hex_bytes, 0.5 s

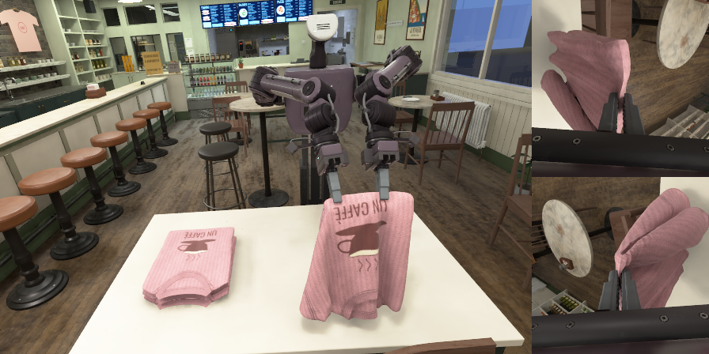R 147 363 642, 9 79 -61, -1 61 79, 3. L 259 363 643, -8 79 -61, 1 -61 -79, 7. Base. Camera 752, -3 42 91, 100 7 0

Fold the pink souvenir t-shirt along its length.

80CA4184B800800800FE680E5BE8507F0807808F50800800800
